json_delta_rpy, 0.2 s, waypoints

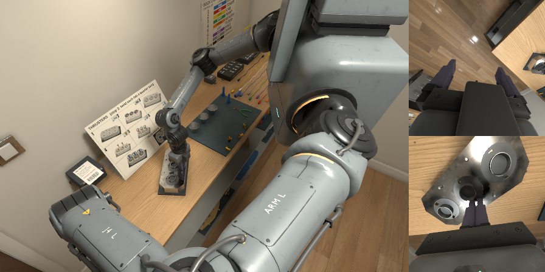R 396 -82 62, 0 0 -100, -46 -89 0, 5. L 481 374 269, 0 0 -100, 0 -100 0, 94. Base. Camera 249 529 951, 5 -67 -74, -100 -7 0

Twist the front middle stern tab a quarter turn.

{"right": {"position": {"x": -0.9, "y": -1.1, "z": 0.0}, "rotation": {"roll": 0.0, "pitch": 0.0, "yaw": 7.0}, "grip": 0.00}, "left": {"position": {"x": -0.2, "y": -0.2, "z": -0.1}}, "base": {"forward": 0.2, "left": 0.2, "turn_left": 0.0}}
